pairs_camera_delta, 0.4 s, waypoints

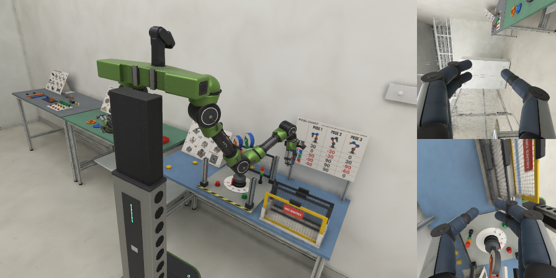R 497 144 1531, 3 97 24, -68 20 -71, 27, tips 0 -22 145, 12 21 147, -12 21 147. L -739 -114 1745, -72 -26 64, -1 93 37, 49, tips 0 34 146, 12 -33 146, -12 -32 146. Base. Camera 1842, 6 -91 -41

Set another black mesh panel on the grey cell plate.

R: position x=+0 y=+0 z=+0 rotation rx=+0.0 ry=+0.0 rz=-0.1 grip=+1 thumb thumb_x=+0 thumb_y=+0 thumb_z=+0 index index_x=+0 index_y=+0 index_z=+1 middle middle_x=+0 middle_y=+0 middle_z=+1 | L: position x=-1 y=+0 z=+0 rotation rx=-0.2 ry=+0.1 rz=-0.1 grip=-1 thumb thumb_x=+0 thumb_y=+0 thumb_z=+0 index index_x=+0 index_y=+0 index_z=+0 middle middle_x=+0 middle_y=+0 middle_z=+0 | base forward=-45 left=-77 turn_left=-3.7
